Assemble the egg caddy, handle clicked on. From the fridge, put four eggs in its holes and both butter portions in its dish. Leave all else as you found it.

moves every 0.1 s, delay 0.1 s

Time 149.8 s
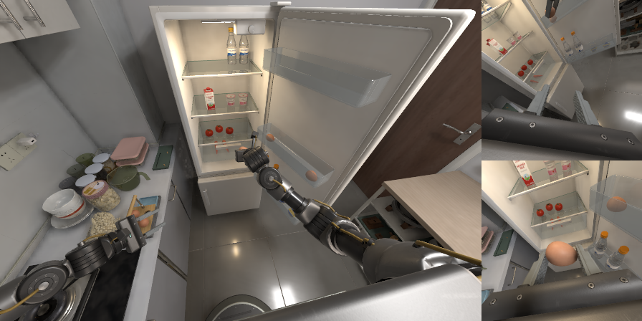C544 R503632394479554581597505522053e570632305 L428651323555535576540568439047e357605221

R466524441502478500500e509522461 L571493493513501496500
R468523437501478499500 L572494491512502495500
R472521435499478498500 L563494491511501495500
R475519433497479497500 L550496491508501495500
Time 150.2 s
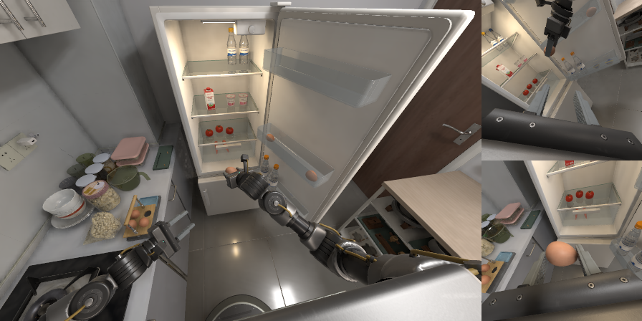C544 R488641370455551573586503551053e573641289 L457648321557518580543577452047e373625222

R479515432496480497500e507509477 L531497494505501497500
R481513429495480496500e506505485 L514499497
R485511436494482495500 L503500499
R490508450494486496500
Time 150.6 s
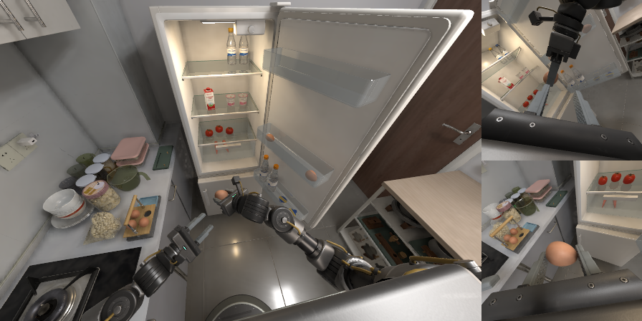C544 R479647343439556555568503573053e576645279 L471647319559509580546578458047e384634221

R495506468496491497500 L500500500
R498503486
R500502497499498499500
hold
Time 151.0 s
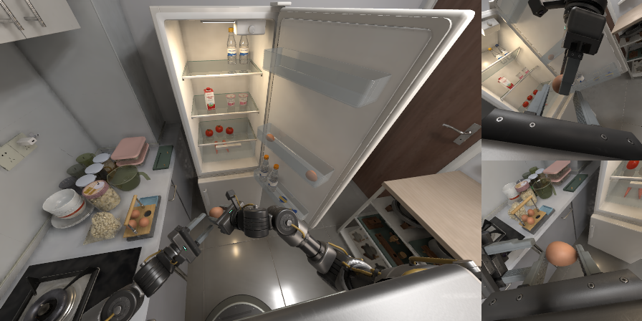C544 R477649327434561544558504581053e576645279 L472647319559509580546578458047e384634221

hold
L503500503498499501507
L507500506497498502500
L511500510497498503500
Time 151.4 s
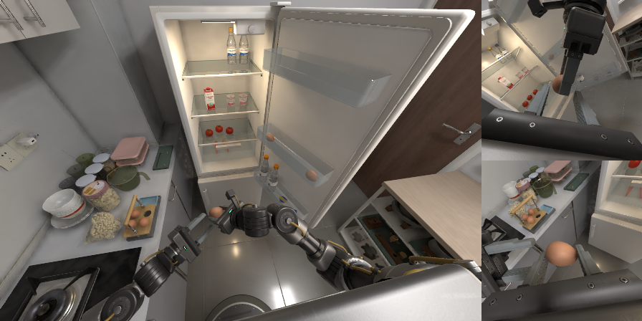C544 R477650328434562543557504582053e576645280 L472647319559510580545578457047e385634221

L514500514497498504500
L514501517
L512503516
L508503512
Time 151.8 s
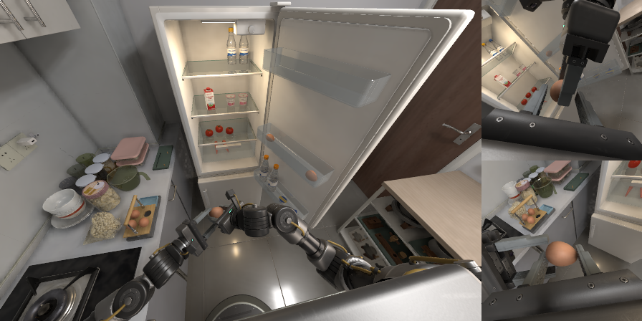C544 R477650328434562543557504582053e576645280 L477647324556515581543578455054e390638226

L506501508
hold
R500500500
L500500500
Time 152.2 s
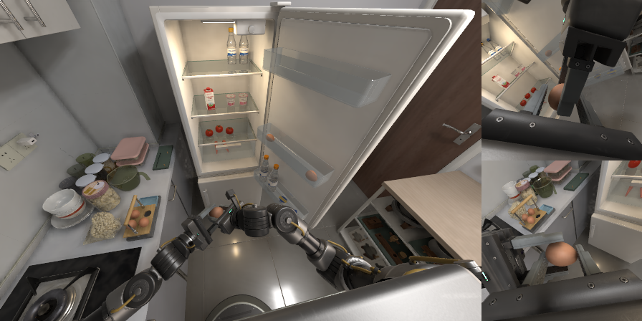C544 R477650328434562543557504582053e576645280 L479648328556515581543578455054e393639230

hold
hold
L500500500500500500497
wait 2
L500500500500500500497
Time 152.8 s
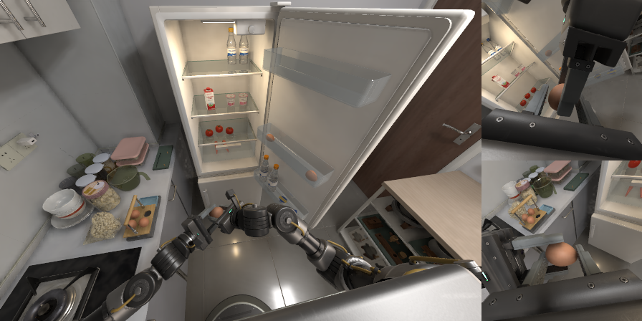C544 R477650328434562543557504582053e576645280 L479648328556516581543578455051e393639230

hold
L500500500500500500497
hold
L500500499500500500497
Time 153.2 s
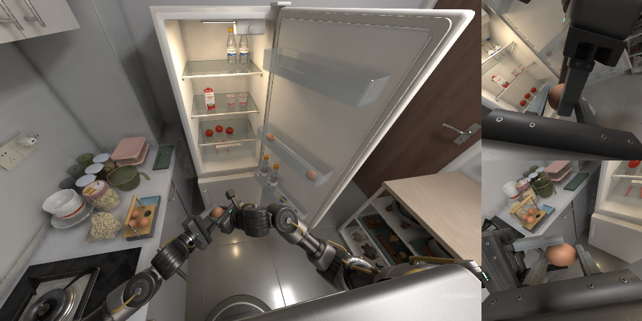C544 R477650328434562543557504582053e576645280 L479648328556516581543578455045e393639230

hold
L500500500500500500497
hold
hold
L500500499500500500497
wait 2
R500500500500500500520
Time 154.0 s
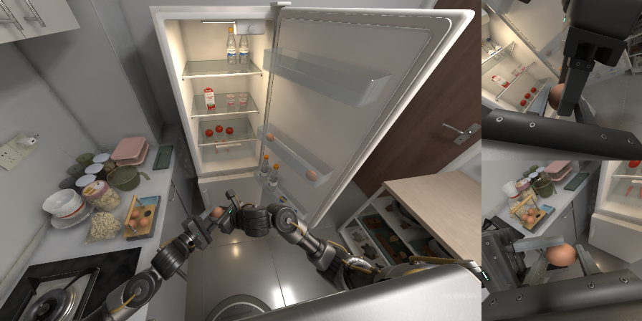C544 R477650328434562543557504582053e576645280 L479648328556515582543578455042e393639230

hold
hold
L500499500
hold
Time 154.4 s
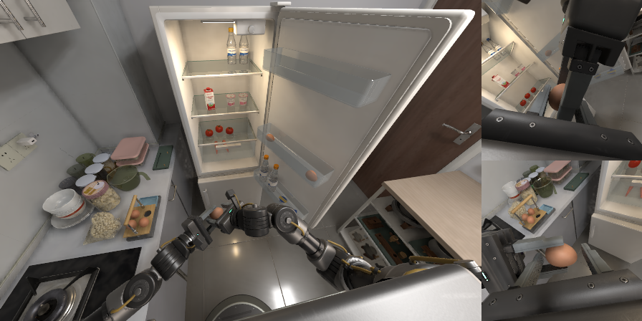C544 R477650328434562543557504582073e576645280 L479648328556516581543578455042e393639230

hold
R504497497 L496503504
R511492492 L489511509
R522494488498501502500 L479521519498497504500e493495510
R533506485494503505500 L471530529496492511500e498497514
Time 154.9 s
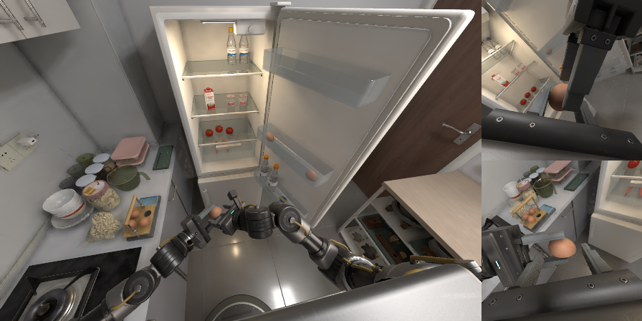C544 R480648326434562543557505582073e577644281 L477651331556516582543578455042e392638231

R541521483493507505500 L464533538494487518500e505500519
R546533485494511502500 L461533541491484523500e511502522
R549540487496515497500 L456529541489482524500e512501527
R552543489497518493500 L449526539487482524500e511498530
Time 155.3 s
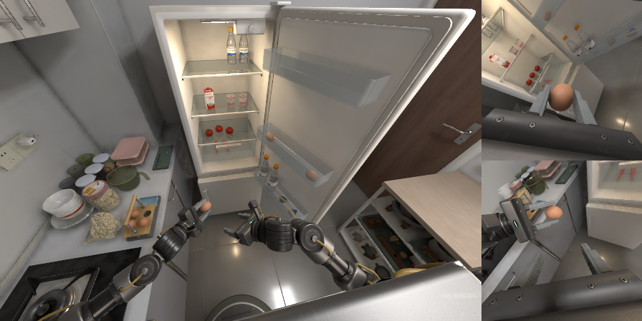C544 R496657320436563545566514574073e591646264 L461664346533536587531583454042e392638237

R554542488496518489500 L444523535484483522500
R557541487494517486500 L438519531482484521500
R558536484492515485500 L436515524480485519500
R561533481489513484500 L433511517477486517500
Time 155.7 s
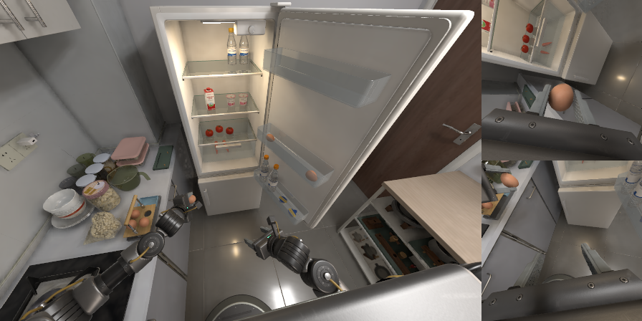C544 R518674315458574552582507556073e591646230 L438673359500560580518579441042e395636250

R556526481489511485500e490492467 L433508508475487514500e511497521
R544517485491507489500e494495480 L433507500473489511500
R527510490493504493500e497497490 L436508491470491507500
R514504497e500499498 L439509485468494503500
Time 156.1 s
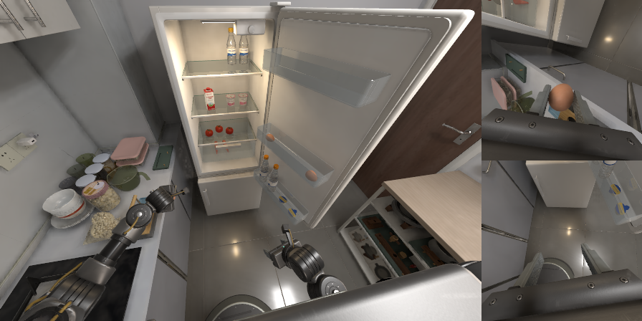C544 R538683308478586546589499545073e588643216 L411676362475582552517557419042e399634259

Re499500500 L446512480468497499500
R501500501 L451515478469499496500
L461515479473501494500
L472512484479502493500
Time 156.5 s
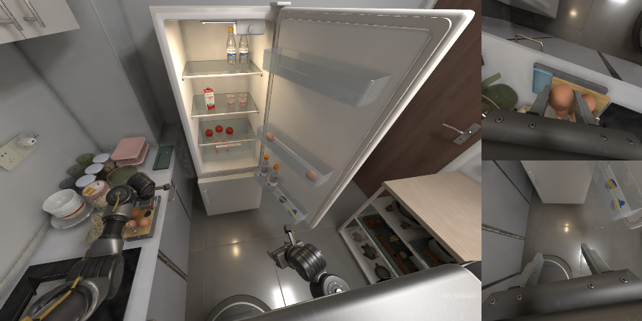C544 R540684307480587544590498544073e588642215 L389682353477597512521517404042e408631271

L482508490486502495500
L492503495
hold
hold
